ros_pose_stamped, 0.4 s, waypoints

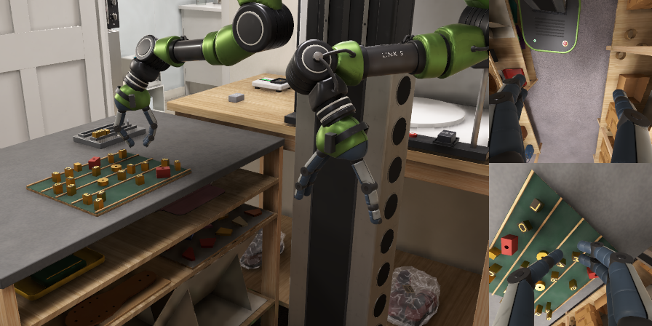R 149 -480 79, -5 4 -100, -80 60 7, 22, tips 0 -20 146, 12 19 146, -12 19 147. L 224 190 138, 0 0 -100, 0 100 0, 126, tips 0 75 145, 12 -74 147, -12 -74 147. Base. Camera 955 643 533, -69 -63 -36, -68 74 0
right_pose: {position: {x: 0.1487, y: -0.4801, z: 0.0795}, orientation: {x: 0.448, y: -0.893, z: -0.030, w: 0.012}}
right_gripper: {position: 0.0216}
right_thumb: {thumb_x: 0.0000, thumb_y: -0.0199, thumb_z: 0.1455}
right_index: {index_x: 0.0115, index_y: 0.0189, index_z: 0.1465}
right_middle: {middle_x: -0.0115, middle_y: 0.0188, middle_z: 0.1468}
left_pose: {position: {x: 0.2237, y: 0.1900, z: 0.1384}, orientation: {x: 0.002, y: 1.000, z: -0.001, w: 0.001}}
left_gripper: {position: 0.1261}
left_thumb: {thumb_x: 0.0000, thumb_y: 0.0752, thumb_z: 0.1454}
left_index: {index_x: 0.0115, index_y: -0.0741, index_z: 0.1465}
left_middle: {middle_x: -0.0115, middle_y: -0.0741, middle_z: 0.1465}
base: {forward: 0.0000, left: 0.0000, turn_left: 0.000}

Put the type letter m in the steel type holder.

right_pose: {position: {x: 0.1584, y: -0.4440, z: 0.0576}, orientation: {x: 0.473, y: -0.880, z: -0.026, w: 0.015}}
right_gripper: {position: 0.0214}
right_thumb: {thumb_x: 0.0000, thumb_y: -0.0202, thumb_z: 0.1455}
right_index: {index_x: 0.0115, index_y: 0.0193, index_z: 0.1471}
right_middle: {middle_x: -0.0115, middle_y: 0.0182, middle_z: 0.1467}
left_pose: {position: {x: 0.2236, y: 0.1901, z: 0.1384}, orientation: {x: 0.002, y: 1.000, z: -0.001, w: 0.001}}
base: {forward: 0.0000, left: 0.0001, turn_left: 0.000}
